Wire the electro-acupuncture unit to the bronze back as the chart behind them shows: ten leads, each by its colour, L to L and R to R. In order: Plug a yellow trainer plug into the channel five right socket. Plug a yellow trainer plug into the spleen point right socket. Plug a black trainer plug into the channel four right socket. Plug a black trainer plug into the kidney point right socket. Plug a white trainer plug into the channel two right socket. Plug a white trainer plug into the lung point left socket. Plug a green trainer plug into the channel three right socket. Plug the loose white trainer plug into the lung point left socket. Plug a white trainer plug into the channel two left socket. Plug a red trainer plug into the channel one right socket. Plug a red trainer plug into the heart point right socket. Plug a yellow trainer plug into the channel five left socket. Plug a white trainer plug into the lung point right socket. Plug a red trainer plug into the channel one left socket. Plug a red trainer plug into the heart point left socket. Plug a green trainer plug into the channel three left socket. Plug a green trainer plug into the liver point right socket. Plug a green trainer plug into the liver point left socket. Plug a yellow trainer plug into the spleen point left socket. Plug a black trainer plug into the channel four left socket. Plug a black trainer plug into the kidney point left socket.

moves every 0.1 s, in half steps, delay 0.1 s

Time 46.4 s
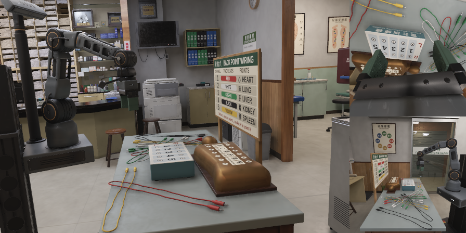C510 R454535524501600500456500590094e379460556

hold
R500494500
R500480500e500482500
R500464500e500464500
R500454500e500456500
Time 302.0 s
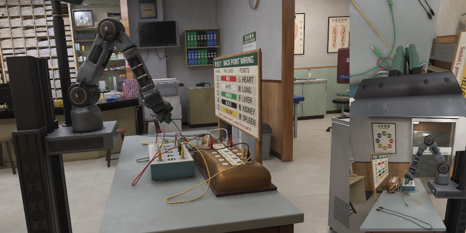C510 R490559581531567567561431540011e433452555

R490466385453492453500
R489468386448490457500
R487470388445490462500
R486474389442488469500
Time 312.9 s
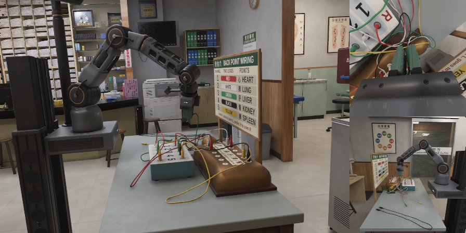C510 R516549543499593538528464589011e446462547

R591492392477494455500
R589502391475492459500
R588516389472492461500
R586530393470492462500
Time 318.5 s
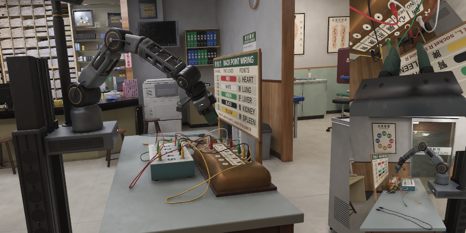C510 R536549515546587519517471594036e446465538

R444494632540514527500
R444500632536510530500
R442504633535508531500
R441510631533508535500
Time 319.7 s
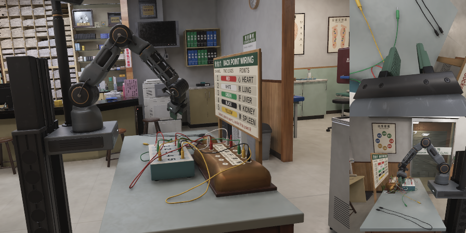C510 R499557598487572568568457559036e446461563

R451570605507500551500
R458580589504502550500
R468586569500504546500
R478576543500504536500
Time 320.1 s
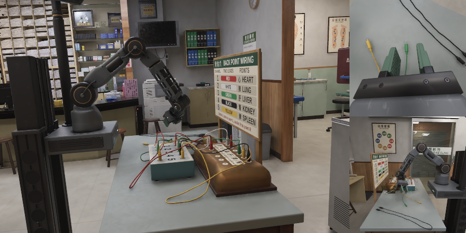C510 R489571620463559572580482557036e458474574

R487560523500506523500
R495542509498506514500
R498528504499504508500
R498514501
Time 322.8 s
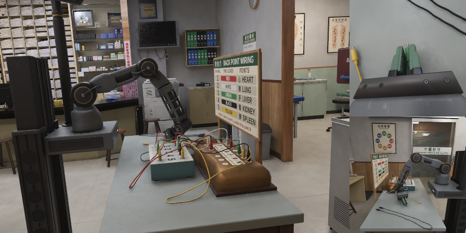C510 R486593627454550573585500553011e468495580

R504430492502496486500
R509410480506492472500
R520400454508492458500
R528400429507492451500
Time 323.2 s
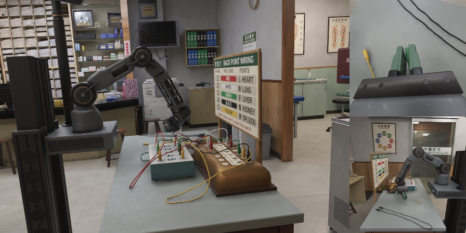C510 R487577624460555573582486556011e463482578

R534410411505494448500
R540424399502496448500
R545438390498498446500
R546448384493498447500
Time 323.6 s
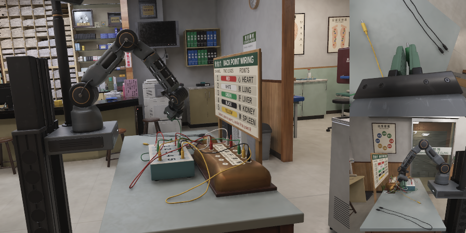C510 R495559603481565574568454558011e450464566

R547458379487498449500
R549466375486498450500
R549472372483496452500
R551478371478494453500
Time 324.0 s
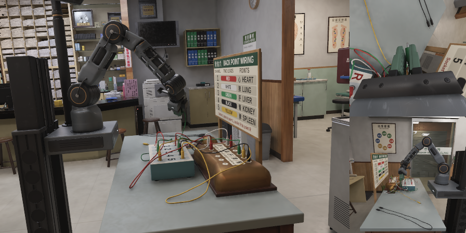C510 R505550577507573568545437563011e441457555

R551484371474492457500
R549488369472490458500
R550494366469488461500
R550500366466488463500
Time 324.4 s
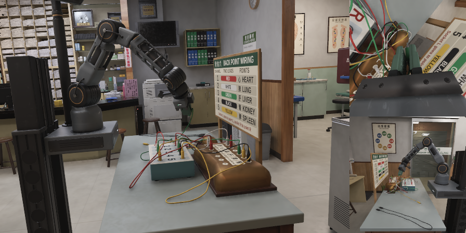C510 R515546549528579554520440577011e438456547

R548508367464486467500
R547514366462482469500
R547524366460478473500
R545534370460478475500
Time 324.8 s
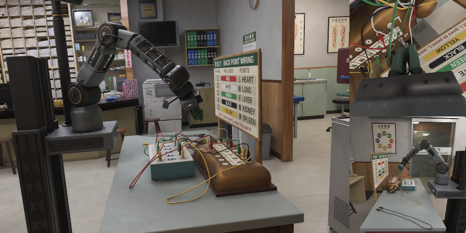C510 R525547520542583537497461592011e441461538

R542548380458476480500
R537560392458474482500
R526566420467476488500
R514564450476480496500
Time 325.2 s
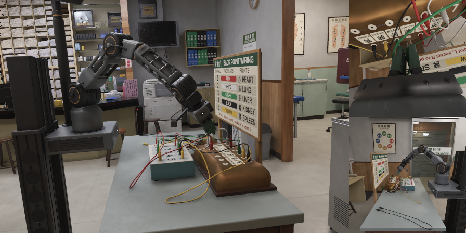C510 R533558495549585520475491597011e447473528

R508550478486486498500
R504532492493492501500
R500516497
hold
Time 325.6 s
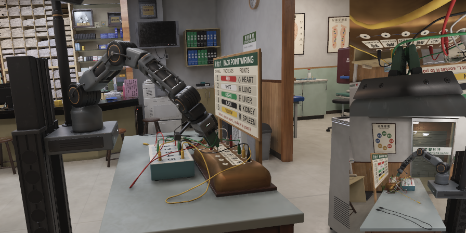C510 R535567491548586517467500594011e451481524

hold
hold
R500512500
R499522498
R499524498
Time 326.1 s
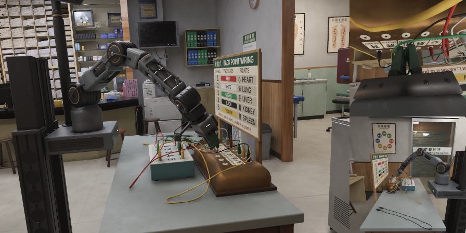C510 R535568491548586517467500594011e452482523

R499518498
R500514500
R500514500
hold
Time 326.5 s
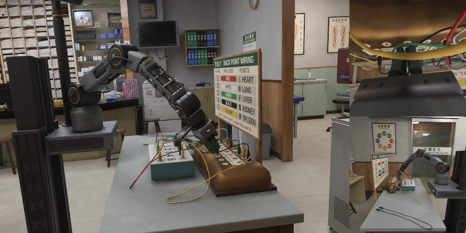C510 R535572490548586517467500594011e453484523

hold
hold
R498518501
R498528501
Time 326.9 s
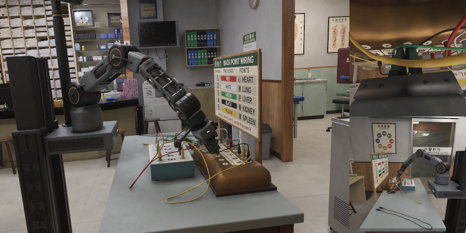C510 R535573490548586517467500594011e453484522

R498532501
R498536501
R498530501
R498526501
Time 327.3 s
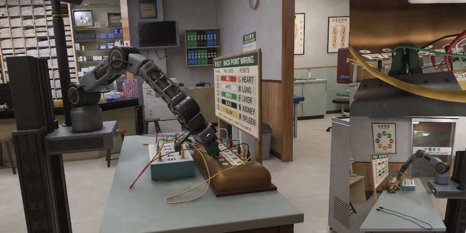C510 R535576490550585517467501594011e453486522

R498514501
R498500501
R498498501
hold
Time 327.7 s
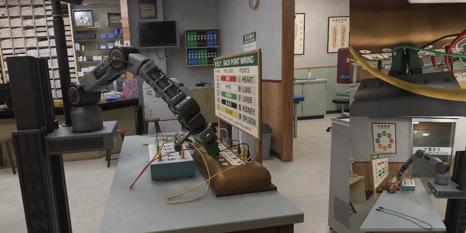C510 R535576490549586517467500594011e453485522

hold
hold
R498500501500498500510
hold
hold
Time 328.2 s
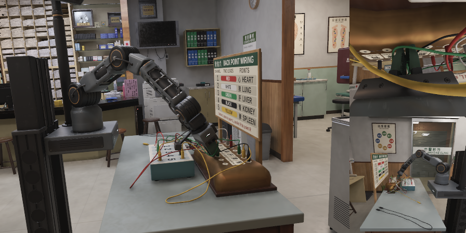C510 R535575490548586517466500594011e453485522

hold
R499498498
R495486497
R488472494
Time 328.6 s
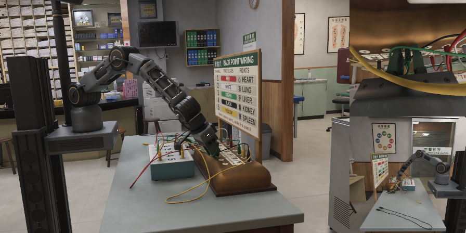C510 R535575490548586517466500594021e453485522

R481462492
R480458491
R481458492
R481456492
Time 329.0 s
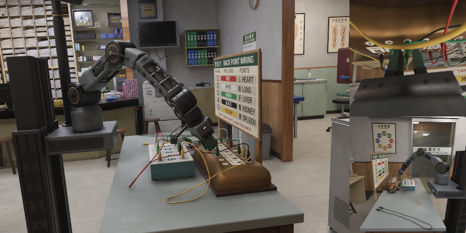C510 R531568489548586517466500594020e450480523

R478456492
R479460493
R482464494
R486470496
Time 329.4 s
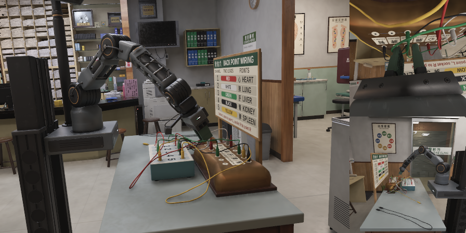C510 R527559487548586517466500594021e445473524

R493484498
R499496498
hold
hold
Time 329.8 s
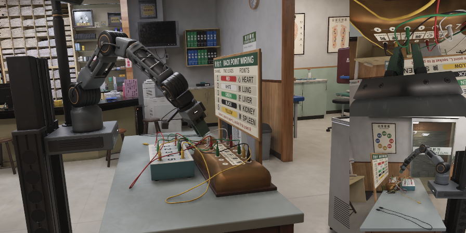C510 R525555487548586517466500594021e443471524

hold
hold
hold
R497486505503506500515
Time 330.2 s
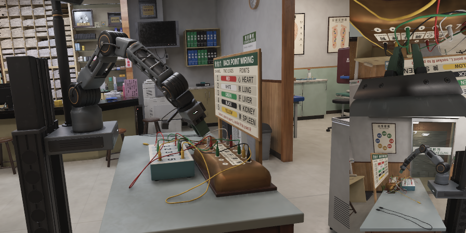C510 R525555487548586517466500594021e443471524

R490472516510512503500
R478464543521518507500
R465468571528522513500
R450478598533526520500
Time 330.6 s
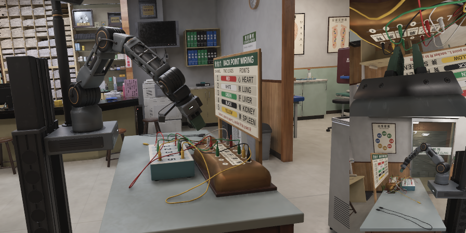C510 R521549493547586521476489597023e441467527

R441488618538526526500
R437496624538522529500
R437504624536518533500
R436510625533516535500
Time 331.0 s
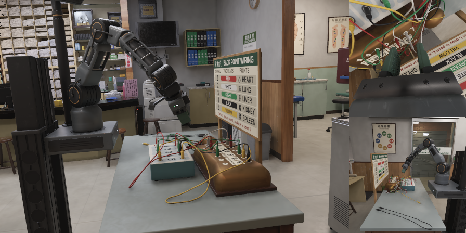C510 R509547518536586537498461592036e434457537

R435514623531516536500
R435516623528512539500
R435520623527510540500
R435524621524506543500
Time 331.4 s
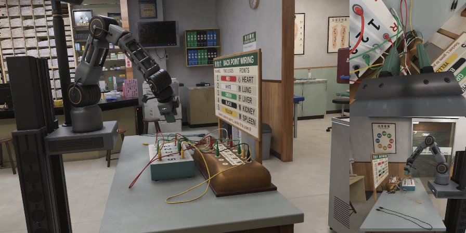C510 R495550545517583553521444580036e430452545

R434526619520504545500
R434530619517502548500
R432532617514498550500
R434536613508494552500
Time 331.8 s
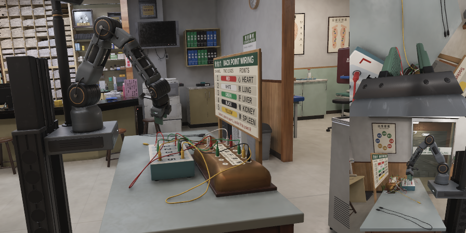C510 R481557571492576564543445571036e433452551

R435542611504492553500
R436548609499492554500
R438554605495490555500
R442564597491490553500
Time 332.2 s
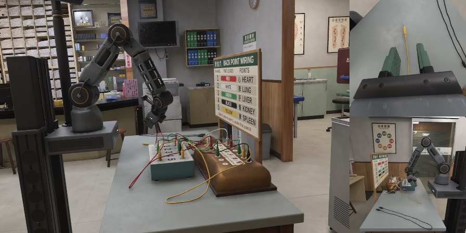C510 R467566595460566564558464573036e444458561

R447572585486492550500
R462570561485496542500
R474562538488500533500
R486546518491502520500
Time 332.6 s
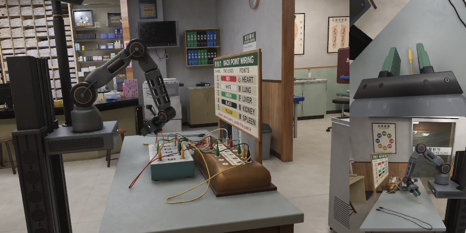C510 R457581611436553556562492578036e458474575

R495530507494504512500
hold
R500504500
hold
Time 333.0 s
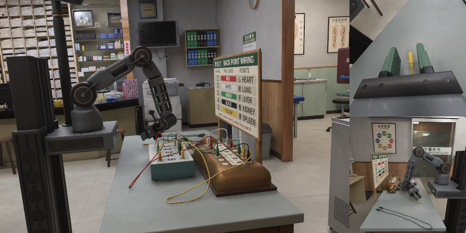C510 R456586613433550555564500577036e462482578

hold
R500512500500500500489
R500524500
R500526500
R500522500
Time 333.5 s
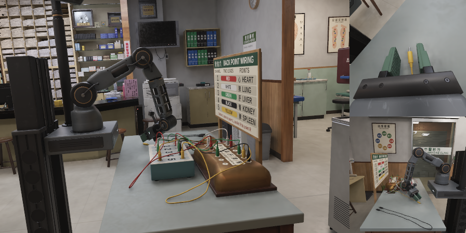C510 R456589613433550555563500577036e463484579

R500522500
R500520500
hold
R500504500
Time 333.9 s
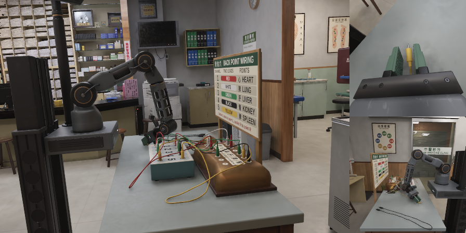C510 R456594613433550555563500577025e465488579

R500502500500500500475
hold
hold
hold
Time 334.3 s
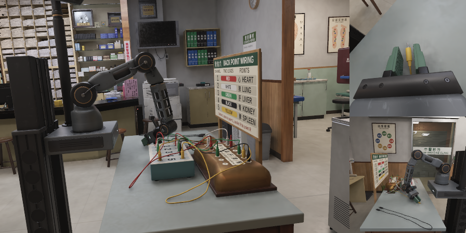C510 R456594613433550555563500577025e466489579

hold
hold
hold
hold
R499484498
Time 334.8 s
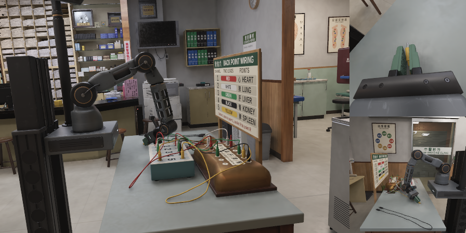C510 R457594613433550555564500577010e466489579

R499462498499500498500
R505434493504498486500
R512414483509498475500
R526404462511500463500
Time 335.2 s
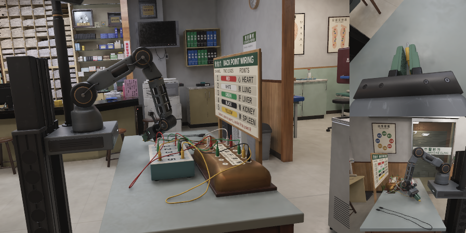C510 R457586612435552555563496577010e462480578

R541404442511504456500
R553416425510508451500
R558428413506510449500
R564440403501510450500
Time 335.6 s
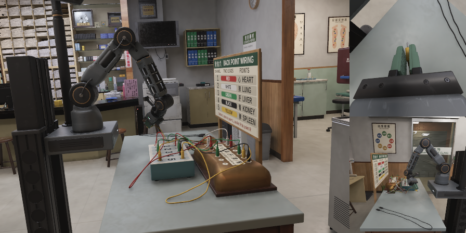C510 R465566600456565562560470574010e445460566

R567450398497510451500
R569460394493510452500
R572466392488508456500
R573470389485506458500
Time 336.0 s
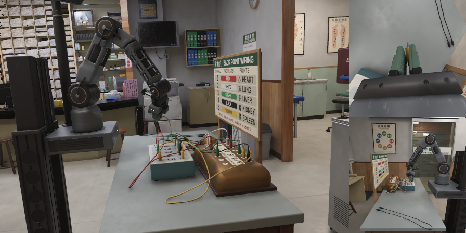C510 R479554578488577563551450570010e432451556

R573474386482502458500
R572480384480500462500
R572486384477498465500
R573492383477496467500
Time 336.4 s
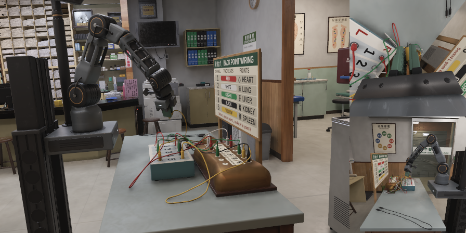C510 R494548553514584553536446576010e428450550

R572494382475494469500
R571500380472492471500
R571504380470492472500
R571510380470490475500
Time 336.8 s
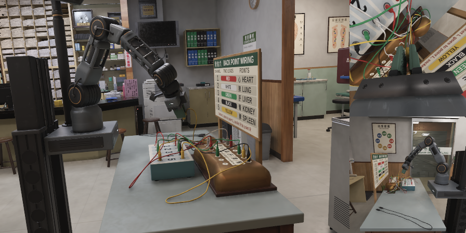C510 R509546528532587538521455587010e433454542

R569518381469488476500
R570526383467486478500
R567534385467484480500
R561548393466482483500
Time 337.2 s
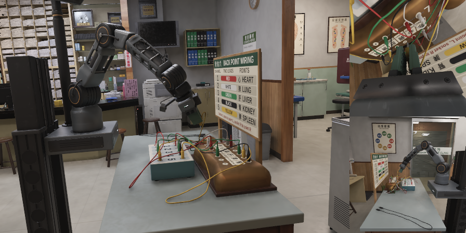C510 R524549502544587522506473596010e441464532

R555560405469482486500
R541564432475484491500
R525562460482488496500
R511546481489492499500
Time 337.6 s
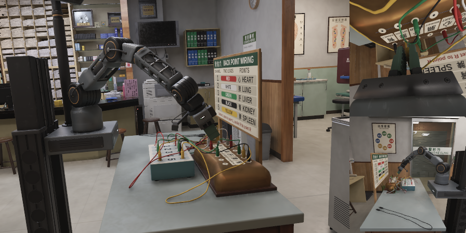C510 R535560482550586509491495599010e449479523

R503530495496494501500
R502516499498498501500
hold
hold
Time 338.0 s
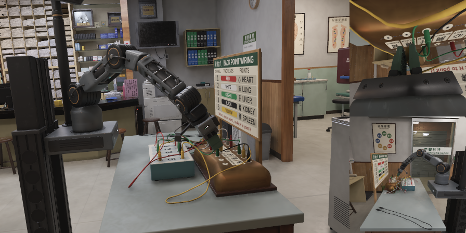C510 R536567480550586507487500599010e451484521

hold
hold
R500510500
R500520500
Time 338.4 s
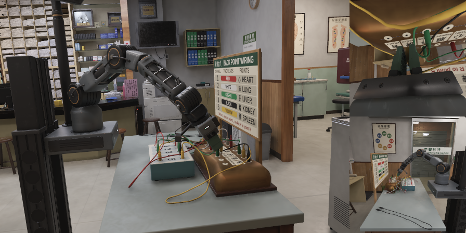C510 R536567480550586507487500599010e452484521

R500522500
R500518500
R500516500
R500514500
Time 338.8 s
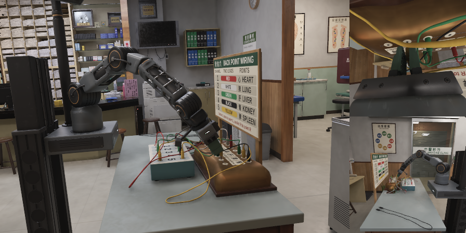C510 R536572480550586507487500599010e452486520

R500508500
hold
hold
R500518500
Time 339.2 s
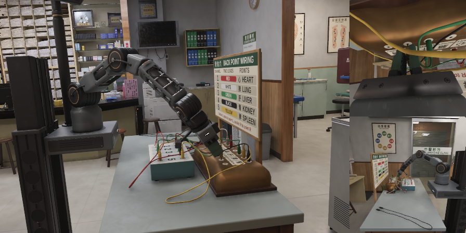C510 R536573480550586507487500599010e453487520

R500530500
R500534500
R498538501
R498530501
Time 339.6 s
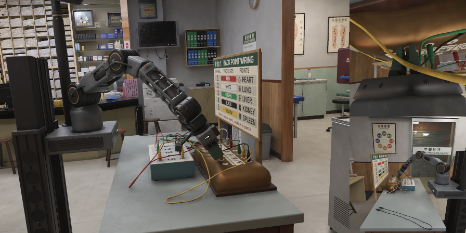C510 R536575480551586507487500599010e453489519

R498526501
R498512501
R498498501
R498496501
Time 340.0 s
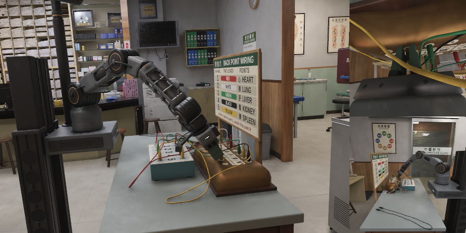C510 R536575480551586507487500599010e453489519

hold
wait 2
R497500500500500500512
hold
hold
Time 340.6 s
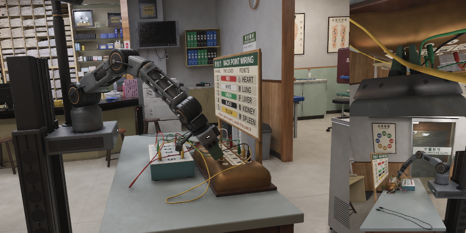C510 R536575480550586506487500599010e453488520

hold
hold
hold
R500498500
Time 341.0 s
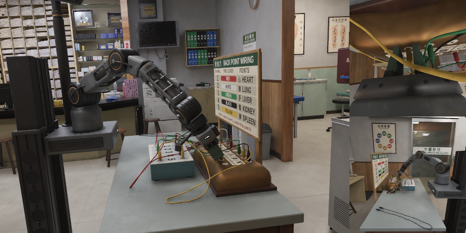C510 R536575480550586506487500599022e453488520

R493484501
R483464498
R472446497
R468434498498498501514
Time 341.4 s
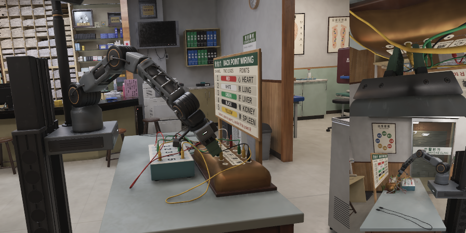C510 R533570479550586506487500599022e452485520

R472428510491490505500
R478428527483480511500
R485438565475466517500
R490450600470456524500
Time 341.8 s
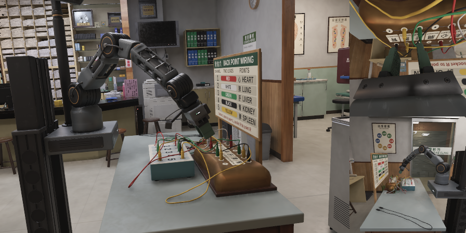C510 R528555483545589503476508597036e445473525

R496464621467450526500
R499476628466448525500
R501486630467446523500
R502490631468446520500
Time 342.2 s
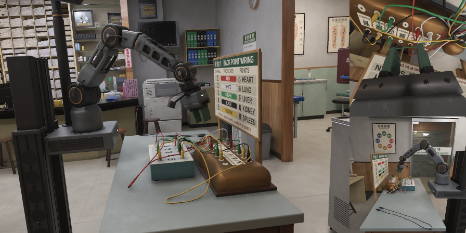C510 R527548509529596494441523577036e443462540

R504496630468446518500
R505500629468446515500
R505502626469446512500
R507504627466446509500
